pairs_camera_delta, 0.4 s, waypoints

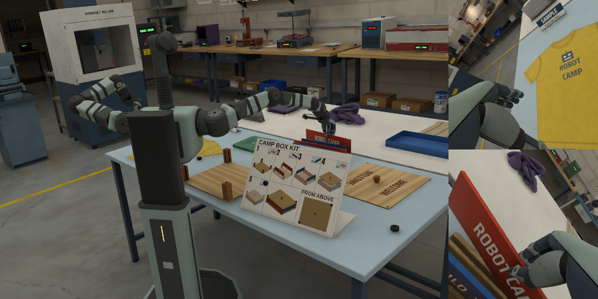R 537 -69 2109, 10 93 35, 69 -32 65, 0, tips 14 33 104, 17 46 105, 5 44 105, -10 42 102. L -473 -173 2227, 9 94 33, -24 35 -91, 81, tips 13 10 103, 18 -89 104, 3 -89 105, -11 -90 102. Base. Camera 1613, -10 -93 -34

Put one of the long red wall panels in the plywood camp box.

R: position x=-5 y=-43 z=-16 rotation rx=-0.4 ry=+0.4 rz=+0.2 thumb thumb_x=+2 thumb_y=+33 thumb_z=-20 index index_x=-1 index_y=-21 index_z=-11 middle middle_x=-1 middle_y=-12 middle_z=-7 ring ring_x=+0 ring_y=-3 ring_z=-1 | L: position x=+0 y=+0 z=+0 rotation rx=+0.0 ry=+0.0 rz=-0.1 | base forward=+0 left=+0 turn_left=+0.0
